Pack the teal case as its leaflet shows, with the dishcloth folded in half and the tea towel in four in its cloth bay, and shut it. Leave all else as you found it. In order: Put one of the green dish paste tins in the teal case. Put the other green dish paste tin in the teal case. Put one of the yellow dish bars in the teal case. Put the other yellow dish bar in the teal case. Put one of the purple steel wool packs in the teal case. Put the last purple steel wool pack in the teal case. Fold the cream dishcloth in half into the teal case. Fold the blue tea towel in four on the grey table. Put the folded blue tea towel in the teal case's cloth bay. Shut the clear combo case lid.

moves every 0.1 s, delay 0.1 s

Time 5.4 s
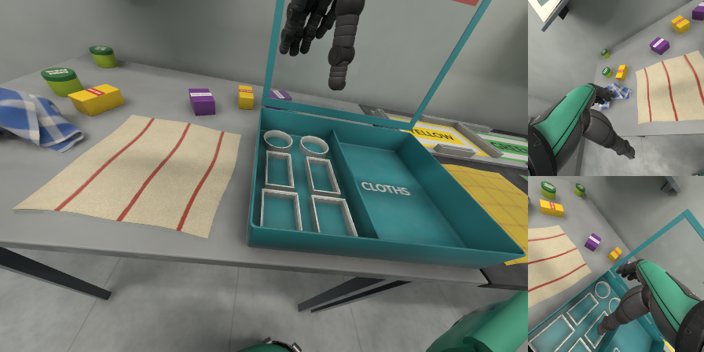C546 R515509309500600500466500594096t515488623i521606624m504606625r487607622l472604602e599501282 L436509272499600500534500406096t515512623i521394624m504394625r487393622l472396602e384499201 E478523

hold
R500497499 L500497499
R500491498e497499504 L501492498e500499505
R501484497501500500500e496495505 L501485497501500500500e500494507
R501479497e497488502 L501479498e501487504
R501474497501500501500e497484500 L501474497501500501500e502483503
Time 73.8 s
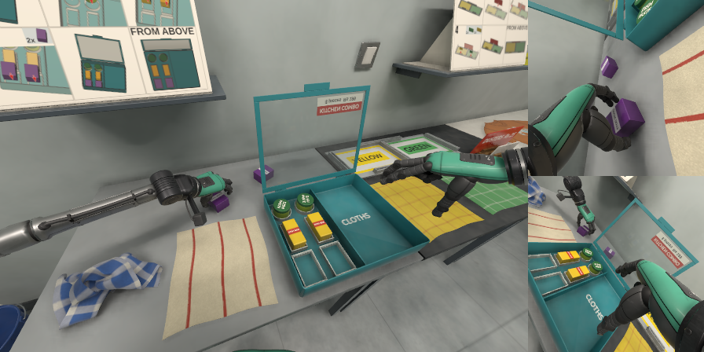C541 R581569315480597517426474562096t515488623i523606624m506606625r490540566l479539560e627526213 L459612349487593534425513435070t515496624i524411625m507411626r490460566l479461559e386556261 E500533

hold
Lt500494500i500506500m500505500
L500500500
Lt500494500i500506500m500505500
Lt500495500i500505500m500505500
Lt500495500i500505500m500505500
Lt500496500i500505500m500505500
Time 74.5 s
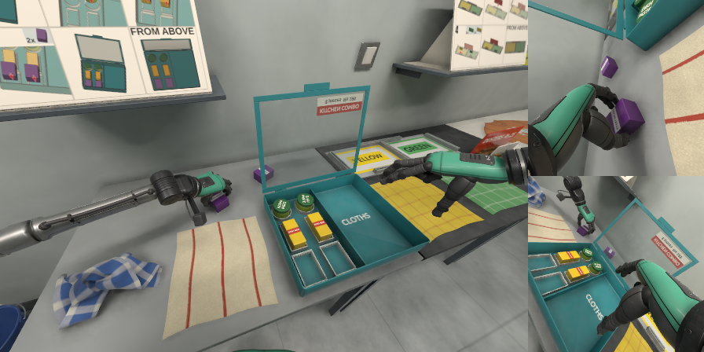C541 R581569315480597517426474562096t515488623i523606624m506606625r490540566l479539560e627526213 L459612349487593534425513435055t515488624i524419625m506418626r490460566l479461559e386556261 E500533

Lt500496500i500505500m500505500
Lt500496500i500505500m500506500
Lt500501500i499500500m500506500
Lt501495500i499502500m500502499
Lt501485498i499505499m500505498r500500498l500500498
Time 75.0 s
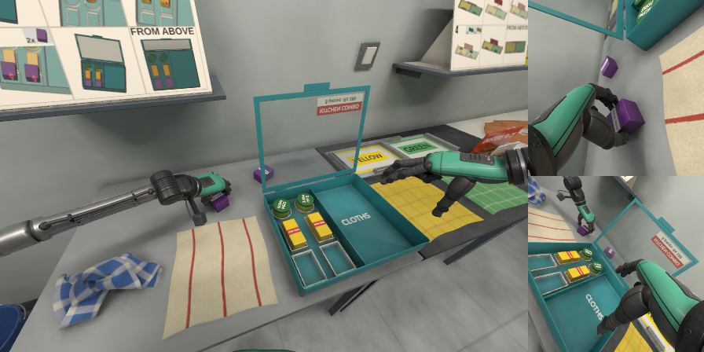C541 R581569315480597517426474562096t515488623i523606624m506606625r490540566l479539560e627526213 L459612350487593534425514435049t515487624i524423625m506424626r490460566l479461559e386556261 E500533

Lt502476496i499510499m499508497r500500497
Lt502476495i499511498m499510497l501500497
Lt502476495i499513498m500512497r500500497
Lr500500497l501499498
Ll500499498
Lm499512497r500500497l500500498
L500494500l500500498
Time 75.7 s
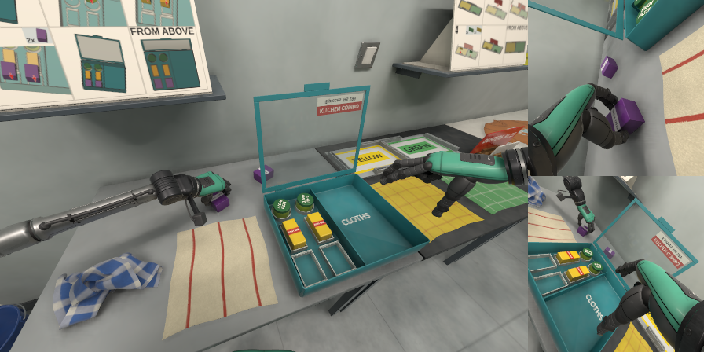C541 R581569315480597517426474562096t515488623i523606624m506606625r490540566l479539560e627526213 L459612349487593534425513435045t515484624i523424625m507424625r491460560l479460555e386556261 E500533

L500483500t501476495r500499497l500499498
L506475497500501500500
L515475491500502500500
L527478484500504500500r499499499l500499498
L536482478500505500500
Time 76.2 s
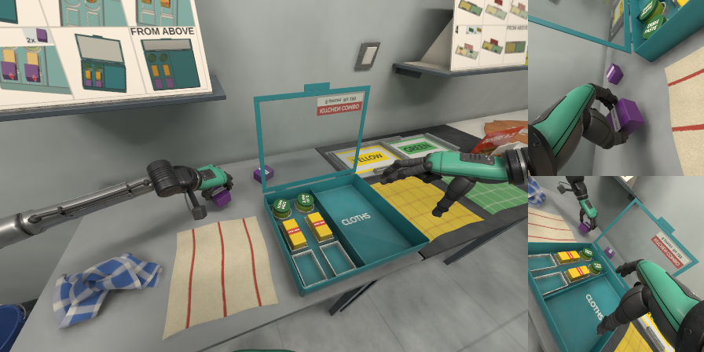C541 R581569315480597517426474562096t515488623i523606624m506606625r490540566l479539560e627526213 L463603347488593535424514436045t515484624i523424625m506424625r491459557l479459552e385553261 E500533

L542485475500506500500
L544486474500507500500r500499499e512501515
L544486474500507500500
L544486474500507500500
L544487474499507500500
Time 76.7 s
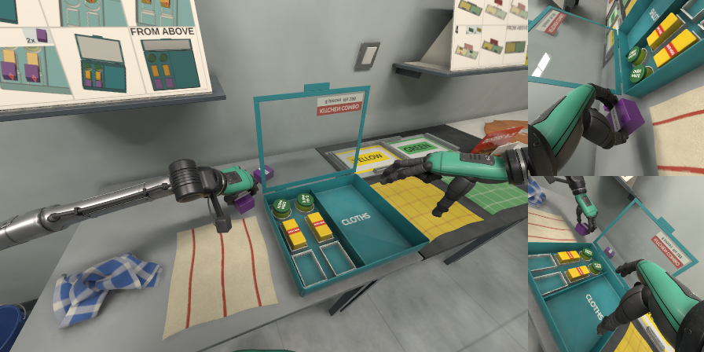C541 R581569315480597517426474562096t515488623i523606624m506606625r490540566l479539560e627526213 L485595334491593536417514446045t515484624i523424625m506424625r490457556l478458551e390554268 E500533

L545489474499507500500
L545492474500507500500
L546495474500507500500
L546497474500507500500e532505520
L546499475500507499500e535505518
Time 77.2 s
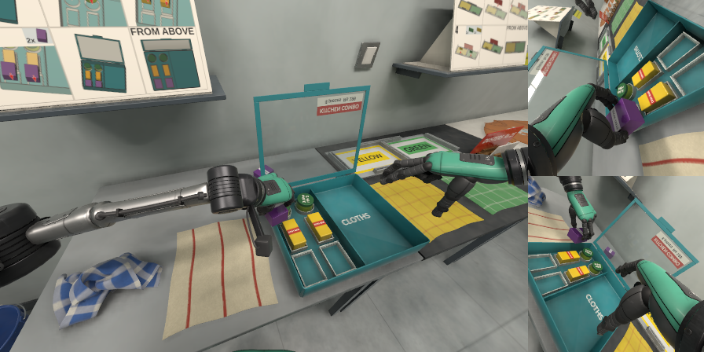C541 R581569315480597517426474562096t515488623i523606624m506606625r490540566l479539560e627526213 L508591321496593537411513456045t515484624i523424625m506424625r490457556l478458550e403558278 E500533

L546499475500507499500e537505517
L546499475500507500500
L546499475500507500500
L546499475500507500500
L544500475500507500500
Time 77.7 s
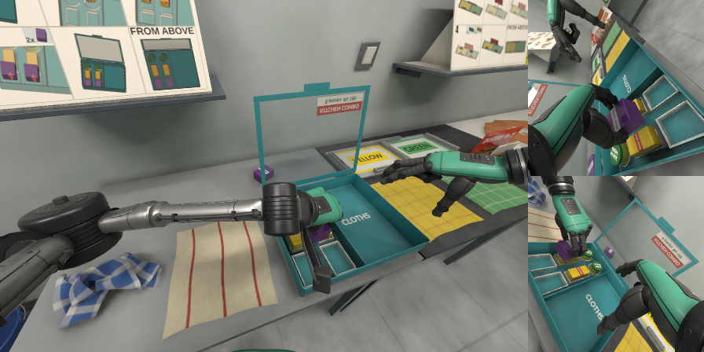C541 R581569315480597517426474562096t515488623i523606624m506606625r490540566l479539560e627526213 L533590308500593537406513468045t515484624i523424625m506424625r490457556l478458550e423561287 E500533

L541500477500506499500
L531503483500504499500
L515510491
L504512498500501500500
L499507500
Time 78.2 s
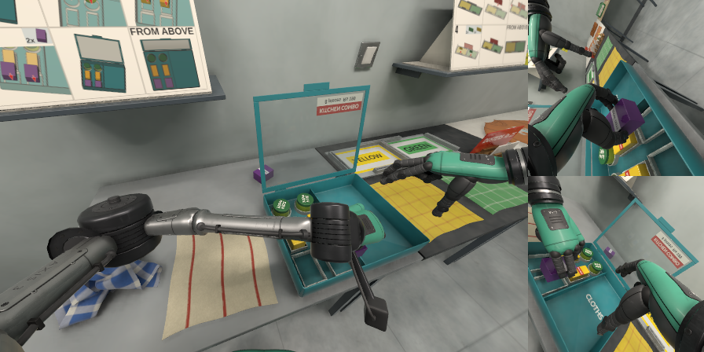C541 R581569315480597517426474562096t515488623i523606624m506606625r490540566l479539560e627526213 L548593299503593536404513475045t515484624i523424625m506424625r490457556l478458550e439563289 E500533

hold
hold
hold
hold
L501509500e500500499
L501518499
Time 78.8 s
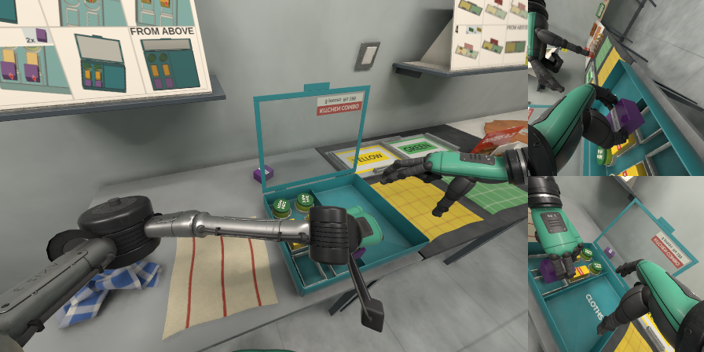C541 R581569315480597517426474562096t515488623i523606624m506606625r490540566l479539560e627526213 L548595300503593537404513475045t515484624i523424625m506424625r490457556l478458550e439564288 E500533

L501522499
L501521499
L500518500500500501500
L500516500
L500509500500500500500
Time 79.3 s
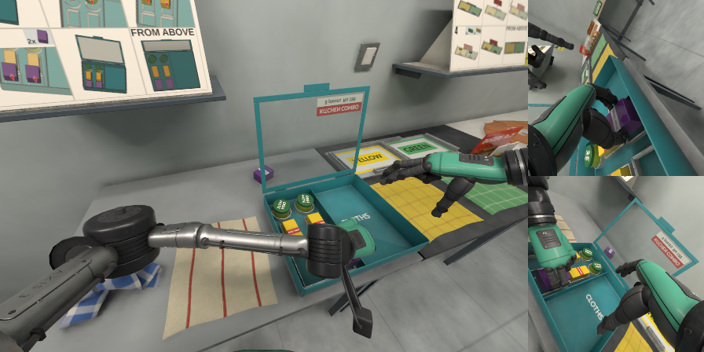C541 R581570315480597517426474562096t515488623i523606624m506606625r490540566l479539560e627526213 L548606299502593536404512475045t515484624i523424625m506424625r490457556l478458550e439568287 E500533

hold
hold
L500500500
L500502500
L500504500
L499504499
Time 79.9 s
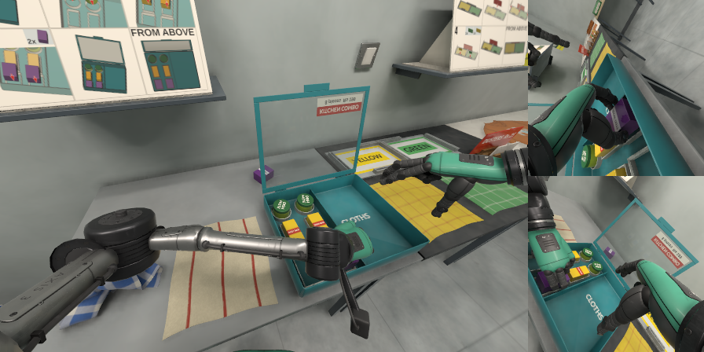C541 R581570315480597517426474562096t515488623i523606624m506606625r490540566l479539560e627526213 L549607300503593536404512475045t515484624i523424625m506424625r490457556l478458550e439569286 E500533

L499504500
L500504500
L500505500
L500505499
L499505500
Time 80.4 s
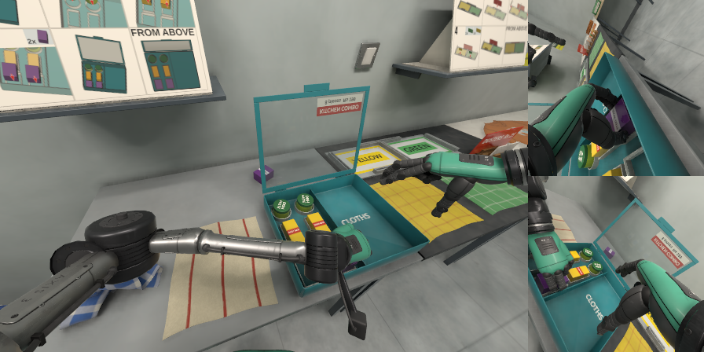C541 R581570315480597517426474562096t515488623i523606624m506606625r490540566l479539560e627526213 L549610299503593536404512475045t515484624i523424625m506424625r490457556l478458550e439570285 E500533

L499505500
L500504500
L500504500
L500499500
hold
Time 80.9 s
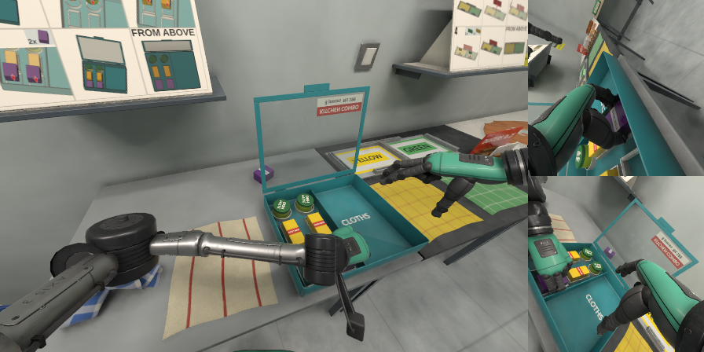C541 R581570315480597517426474562096t515488623i523606624m506606625r490540566l479539560e627526213 L549612300503593536404513475045t514484624i523425625m506424625r490457556l478458550e439571285 E500533

hold
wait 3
Lt501488498i500506499m500506499
L499500500t500499500i500501500m500501500
Lt500501500i500499500m500499500
Lt500501500i500498500m500498500
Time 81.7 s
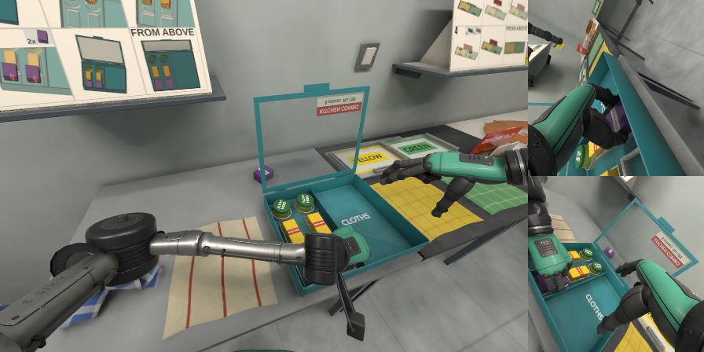C541 R581570315480597517426474562096t515488623i523606624m506606625r490540566l479539560e627526213 L548611299503593536404512475046t514485624i523424625m506424626r490457556l478458550e439571285 E500533

Lt500501500i500498500m500498500
Lt500502500i500497500m500497500
Lt500503500i500497500m500497500
Lt500502500m500497500
Lm500497500
Lm500497500
Lm500497500
Lm500496500
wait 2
L500490500
L500479500
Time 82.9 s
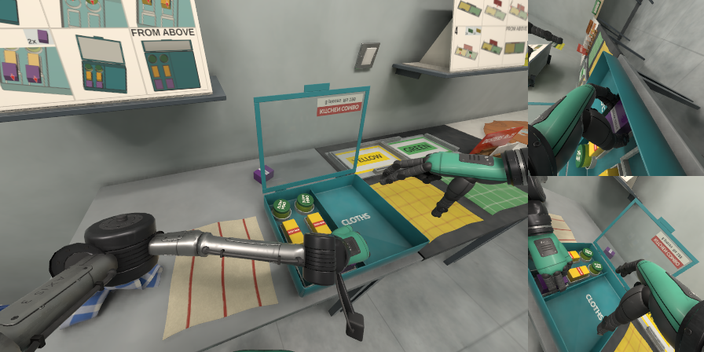C541 R581570315480597517426474562096t515488623i523606624m506606625r490540566l479539560e627526213 L548611299503593536404513475055t514489624i523419625m506420625r490457556l478458550e439571285 E500533

L501473500m500499500r500501502l500501501
L501472500t501499500m500501500r500503503l500502505
L500471499m500502500r500502506l500501504
L500470499r500501504l501502504
L500474500l501501504
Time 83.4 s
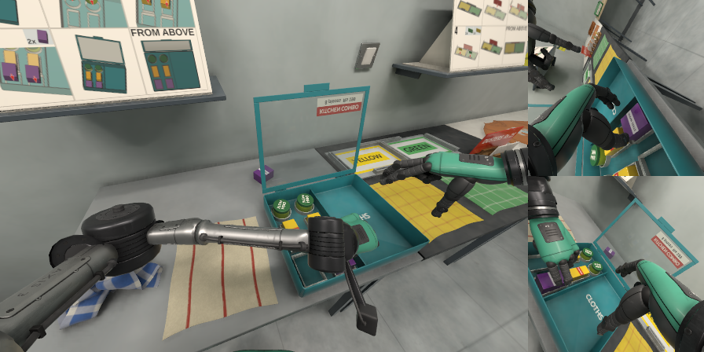C541 R581570315480597517426474562096t515488623i523606624m506606625r490540566l479539560e627526213 L548599299503593536404513475055t514489624i523419625m506418625r490460560l478460554e439566287 E500533

L501480500r500500502l501501504
L500488500r500500502
Lt500499500r500500502
Lr500500502l500500501
Lr500500502
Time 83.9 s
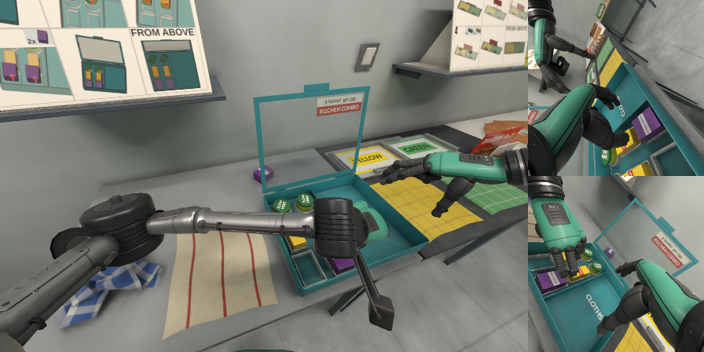C541 R581570315480597517426474562096t515488623i523606624m506606625r490540566l479539560e627526213 L548590299503593536404512475055t515488624i523419625m506419625r490460564l479461559e441563289 E500533

hold
hold
L500500500
L500501500
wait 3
B499500496
B498501483
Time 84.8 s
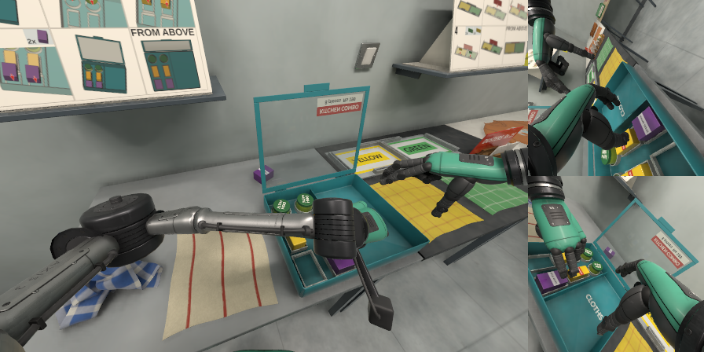C541 R581570315480597517426474562096t515488623i523606624m506606625r490540566l479539560e627526213 L548590299503593536404512475054t515488624i523419625m506419625r490460566l479461560e441563289 E500533

B496503465
B494505449
L500499498500499500500 B493505439
Le501496502 B493506434
B493506435
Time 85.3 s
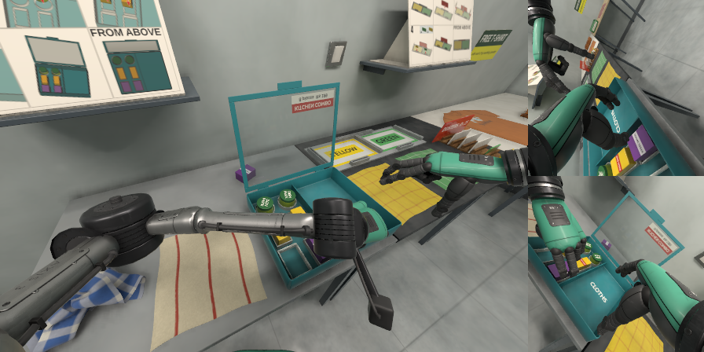C541 R581570315480597517426474562096t515488623i523606624m506606625r490540566l479539560e627526213 L548590299502593536404512475054t515488624i523419625m506419625r490460566l479461560e441563289 E500533

B494505443
B495503457
B497502475
hold
hold
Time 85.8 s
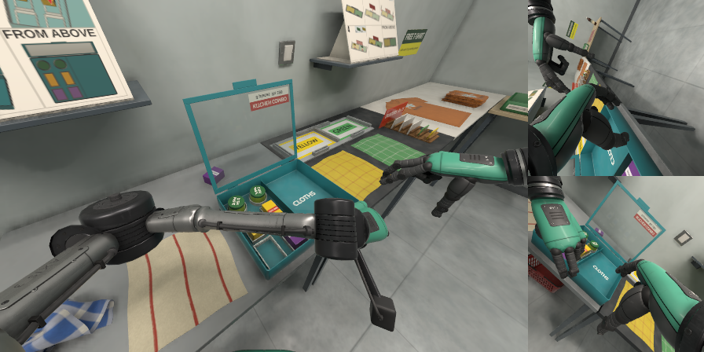C541 R581569315480597517426474562096t515488623i523606624m506606625r490540566l479539560e627526214 L548590299502593536404512474054t515488624i523419625m506419625r490460566l479461560e441562290 E500533

hold
L487500503499499499500t500505500i500494500m500495500
L473501506498497498500t500511500i500488500m500489500
L458502510496495496500t500516500i500484500m500484500
L450502513495494495500t500513500i500488500m500487500
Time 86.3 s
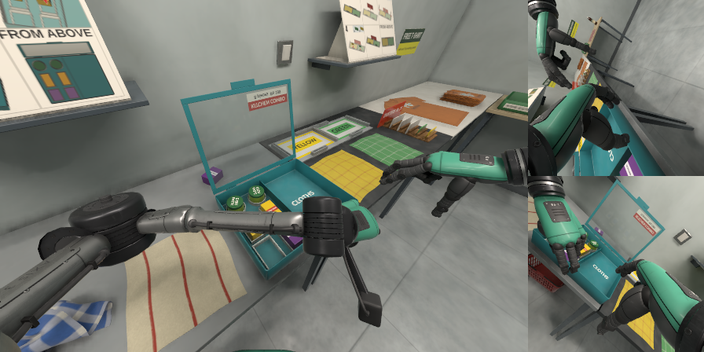C541 R581570315480597517426474562096t515488623i523606624m506606625r490540566l479539560e626526213 L543591300503594535405513472064t515493624i524413626m506413625r490460566l479461560e435563289 E500533

L446503514495494495500
L446503514495494496500i500498500e443495478
L446503514495494496500
L445503514495494496500
L445504514495494495500
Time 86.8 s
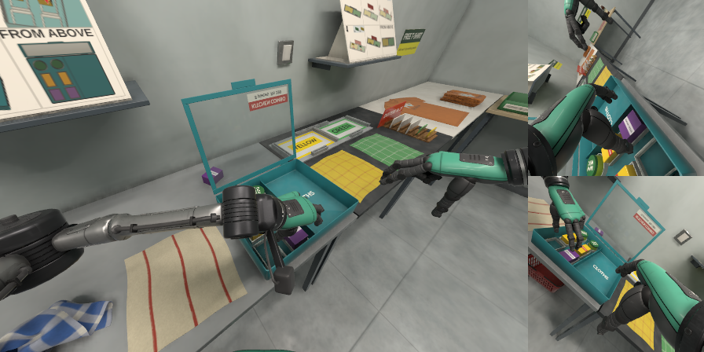C541 R581570315480597517426474562096t515488623i523606624m506606625r490540566l479539560e627526213 L516592307508596527410519461090t514506624i524401626m506401625r490460566l479461560e406563278 E500533

L445503514495494495500
L445503514495494496500
L445503514495494496500
L446503514495494495500
L445503514495494495500
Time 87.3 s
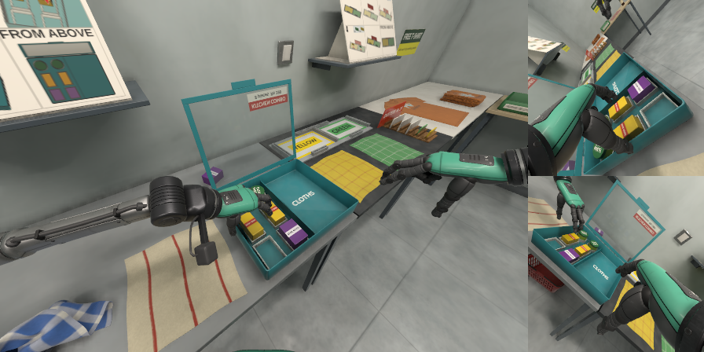C541 R581570315480597517426474562096t515488623i523606624m506606625r490540566l479539560e627526213 L488594314514597520416522450090t514506624i524401626m506401625r490460566l479461560e383555258 E500533

L445503514494494496500
L445504514494494496500
L446503514495494495500
L446503514495494495500
L448505517495494495500
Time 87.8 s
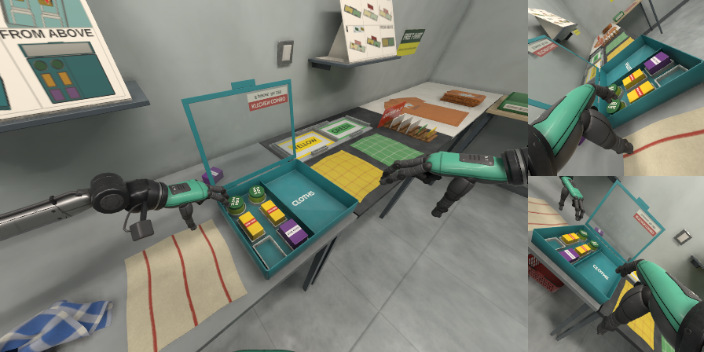C541 R581570315480597517426474562096t515488623i523606624m506606625r490540566l479539560e627526213 L460596321521597513425524439090t514506624i524401626m506401625r490460566l479461560e374544240 E500533

L451507523495494495500
L459510533494494495500
L470511542494494495500e508513525
L486509549495493495500
L499504553495493495500
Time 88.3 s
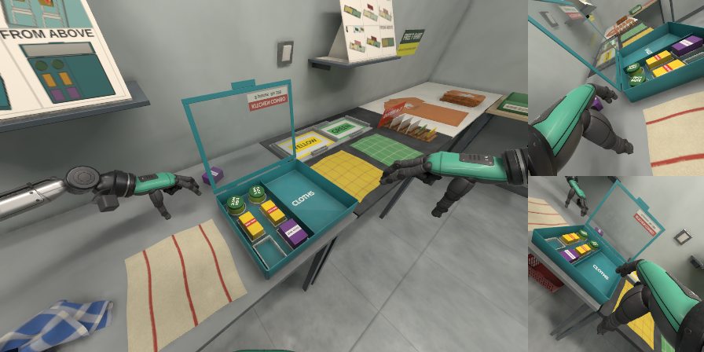C541 R581569315480597517426474562096t515488623i523606624m506606625r490540566l479539560e627526213 L437600335529596506434524429090t514506624i524401626m506401625r490460566l479461560e374544241 E500533

L509502554495494496500
L513500555496494496500
L515500554496493496500
L515500554496493496500
L515499551496494496500e542502544
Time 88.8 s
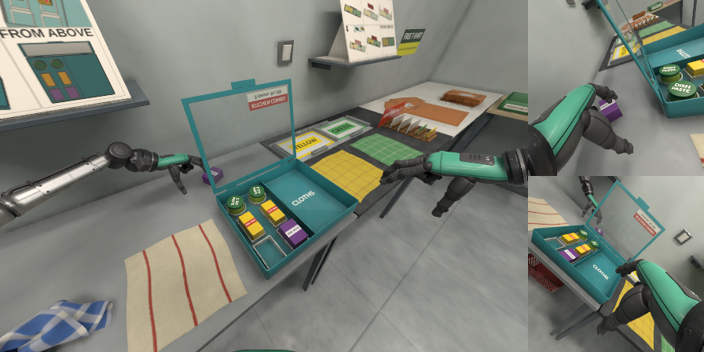C541 R581569315480597517426474562096t515488623i523606624m506606625r490540566l479539560e627526213 L440601363537593501445523420090t514506624i524401626m506401625r490460566l479461560e387554264 E500533

L514500546496494496500
L510504532
L506509517499497499500
hold
L500502501
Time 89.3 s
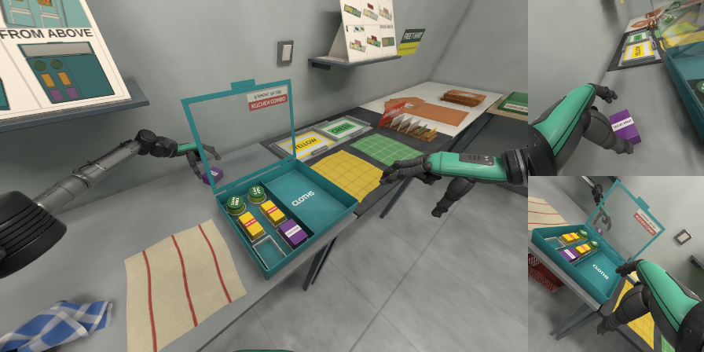C541 R581570315480597517426474562096t515488623i523606624m506606625r490540566l479539560e627526213 L446603382543590498452521415090t514506624i524401626m506401625r490460566l479461560e406555281 E500533

hold
hold
hold
hold
L501500500
L501499501
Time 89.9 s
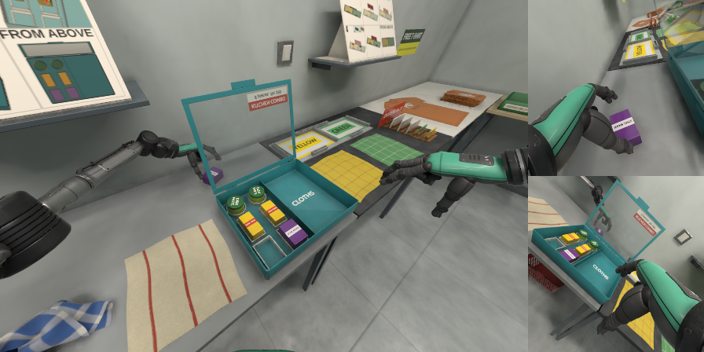C541 R581570315480597517426474562096t515488623i523606624m506606625r490540566l479539560e627526213 L446604383543590499453521414090t514506624i524401626m506401625r490460566l479461560e406555281 E500533

hold
L500499500
hold
hold
L502508499500501501500
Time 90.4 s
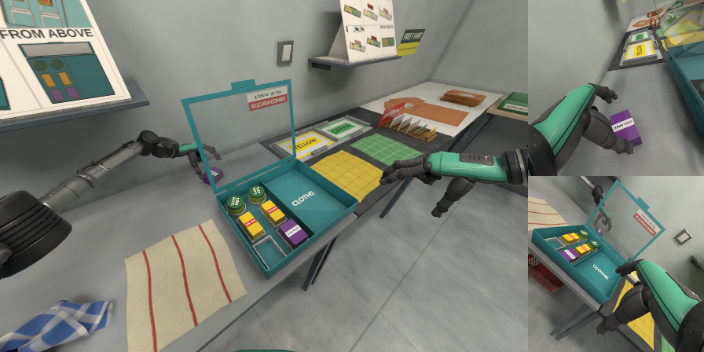C541 R581570315480597517426474562096t515488623i523606624m506606625r490540566l479539560e627526213 L446603383543590499453521414090t514506624i524401626m506401625r490460566l479461560e407555281 E500533

L503516498
L503520499
L501518500
L501516499
L500514499
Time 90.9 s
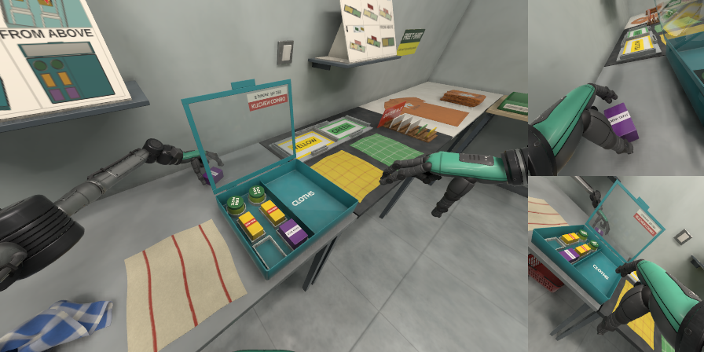C541 R581570315480597517426474562096t515488623i523606624m506606625r490540566l479539560e627526213 L447611383542591499452521415090t514506624i524401626m506401625r490460566l479461560e410558282 E500533

L500509499
hold
hold
Lt500495500i500504500m500505500
hold
Li500504500m500505500
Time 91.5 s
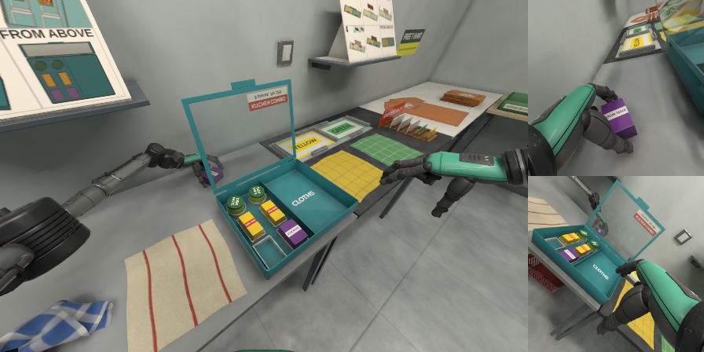C541 R581570315480597517426474562096t515488623i523606624m506606625r490540566l479539560e627526213 L447614382542591498452520415085t515503625i524404626m506403625r490460566l479461560e411560282 E500533

Lt500496500i500504500m500505500
Lt500496500i500504500m500505500
Lt500496500i500504500m500505500
Lt500496500i500504500m500505500
Lt500496500i500504500m500505500
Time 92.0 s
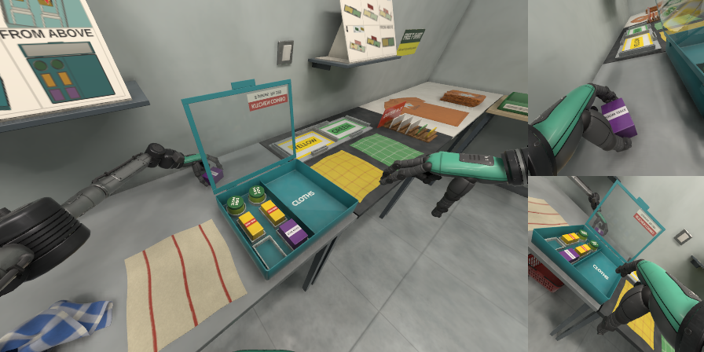C541 R581570315480597517426474562096t515488623i523606624m506606625r490540566l479539560e627526213 L447614382542591499452521415072t515497625i523410626m506411625r490460566l479461560e411560282 E500533

Lt500496500i500504500m500505500
Li500501500m500502500
Lt501487500i500505500m500505499r500500498l500499498
Lt501477499i499509500m500509499r500500497l501500497
Lt501476498i499510500m500511498r500500497l501500497
Lt501475498i499512500m500513498r500500497l501499497
Lr500500497l501500498
Lr500500497l500500498
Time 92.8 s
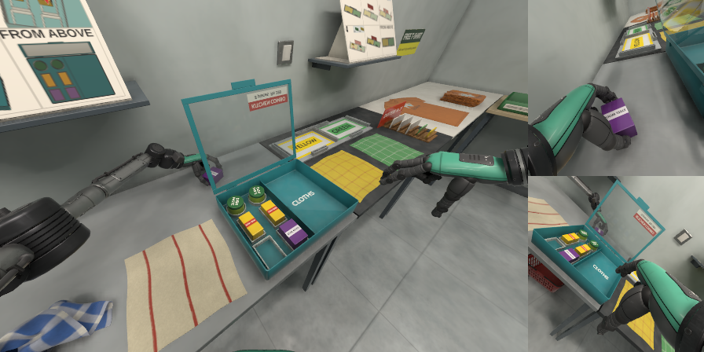C541 R581570315480597517426474562096t515488623i523606624m506606625r490540566l479539560e627526213 L447614382542591499452521415066t515494625i523412625m506414625r490460562l479460556e411560282 E500533

Lr500500497l500500498
L498494499
L495484497r500499498l500499498
L488478491500498500500
L479481481500494500500e459492475
L471488472500490500500r499499499l500499499e450491463
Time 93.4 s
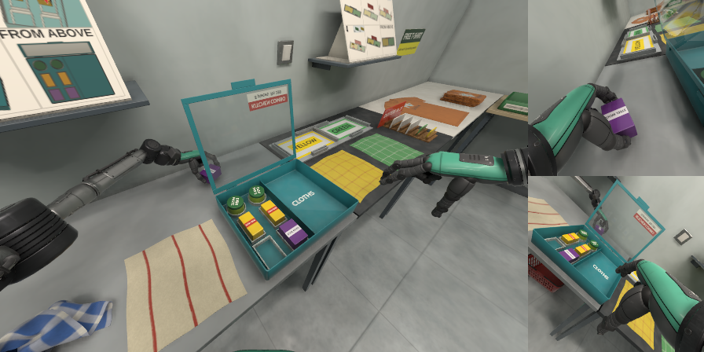C541 R581570315480597517426474562096t515488623i523606624m506606625r490540566l479539560e627526213 L445609381542591499453521414066t515494625i523412626m506414625r491459558l479460552e406558279 E500533

L468491465500487500500e450488456
L472495464500484500500e456485455
L481496467500483500500t500476498r500499499
L488499470500482499500
L490498472500482499500
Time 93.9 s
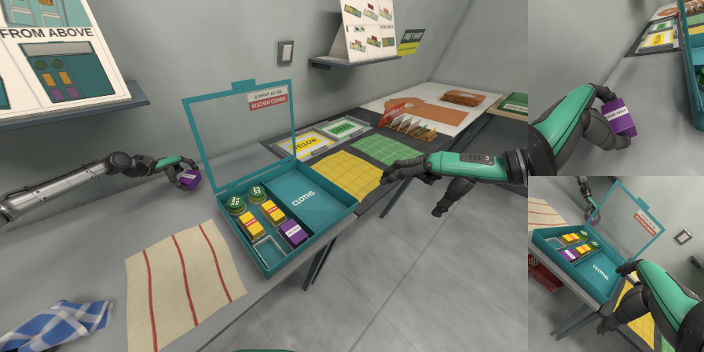C541 R581569315480597517426474562096t515488623i523606624m506606625r490540566l479539560e627526213 L431605365540591510476520405066t515494625i523412626m506414625r490458557l478459551e383551258 E500533

L491499472499482499500
L491499472499482499500
L491499472500482500500
L491498472500481500500
L492502476500483500500
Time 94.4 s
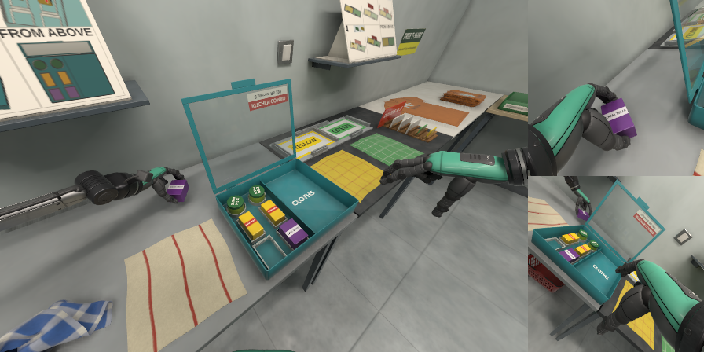C541 R581569315480597517426474562096t515488623i523606624m506606625r490540566l479539560e627526213 L425605350535591522508521402066t514494625i523413626m506414625r490458556l478459551e374544242 E500533

L493509483500487500500t502475498r500499499
L496515490500493500500
L498518496500497500500
L499517499
L500515500
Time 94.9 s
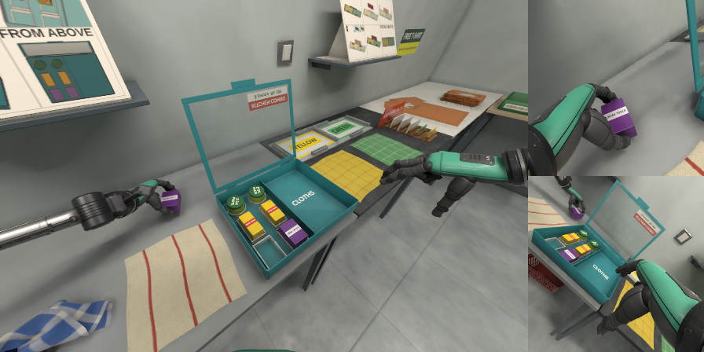C541 R581569315480597517426474562096t515488623i523606624m506606625r490540566l479539560e627526213 L423610343530591529526521406066t514494625i523413626m506414625r490457556l478459551e373543236 E500533

L500509500
L500504500
hold
hold
hold
Lt501488500i500506500m500506499
